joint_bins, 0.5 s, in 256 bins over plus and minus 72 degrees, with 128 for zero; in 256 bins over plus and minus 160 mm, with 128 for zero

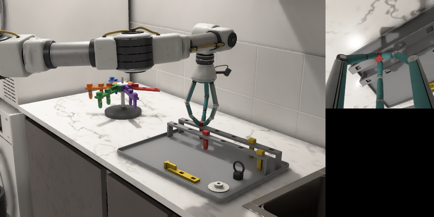R joints 100 52 -99 63 -84 89 -25, 637 -395 72, 0 0 -100, -82 -57 0, 13, tips 0 -14 198, 10 6 198, -11 8 199. Torso joints 353. Base. Camera -357 -1445 588, 59 75 -31, 79 -62 0

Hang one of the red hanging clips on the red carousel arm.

135 127 130 126 129 137 128 1 128 127 129 128 128 128 128 128 127 128 128 128 128
